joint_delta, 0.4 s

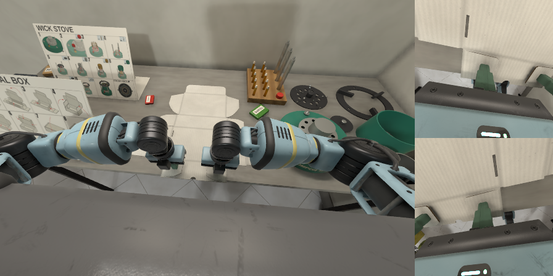R joints 87 19 -85 111 62 -91 90, 374 -10 21, 0 7 -100, -1 -100 -7, 0. L joints 82 42 -79 124 62 -89 78, 374 143 22, 0 -7 -100, -1 -100 7, 0. Torso joints 404. Base. Head 5 58. Camera 183 6 535, 53 4 -85, 8 -100 0

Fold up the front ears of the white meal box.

R525514540529544483501501 L540518526524560492502501 B500500500
